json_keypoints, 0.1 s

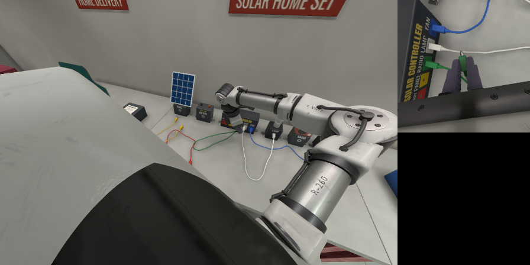R 717 233 83, 32 -31 -89, -70 -72 0, 11. Base. Camera 229 56 547, 51 48 -71, 69 -73 0
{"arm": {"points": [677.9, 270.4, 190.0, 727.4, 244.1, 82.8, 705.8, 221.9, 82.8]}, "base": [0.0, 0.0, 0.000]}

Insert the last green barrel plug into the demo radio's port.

{"arm": {"points": [693.5, 199.1, 195.1, 746.1, 183.8, 87.8, 737.0, 166.0, 87.8]}}
